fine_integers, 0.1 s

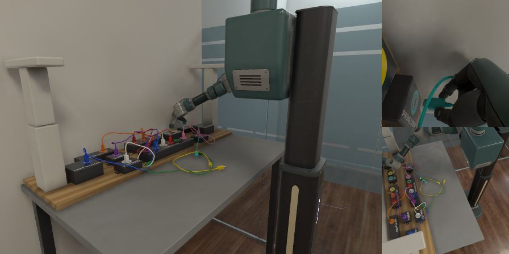R 710 -398 98, 7 -82 -56, 98 -6 20, 4, tips 14 33 125, 17 59 127, 7 45 63, -10 43 56, -22 42 51. Base. Camera -240 706 402, 61 -76 -23, -78 -62 -1
71015,-39822,9809,17256,14592,-6955,400,1355,3307,12499,1657,5949,12652,689,4464,6260,-1014,4308,5559,-2192,4159,5073,0,0,0

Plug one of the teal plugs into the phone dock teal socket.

70957,-39523,9074,17372,14645,-6595,0,1608,4771,12075,1840,4433,12134,686,4470,6258,-1036,4342,5603,-2151,4162,5081,-2,10,3
